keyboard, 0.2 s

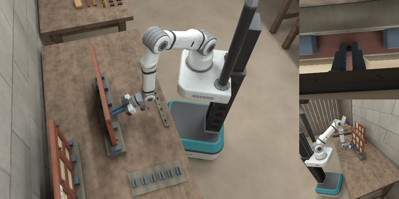R -207 1263 782, -87 42 -25, 28 0 -96, 9. Base. Camera 1334, 0 82 57, 100 0 0

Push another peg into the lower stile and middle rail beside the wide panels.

> a5 s1 x9
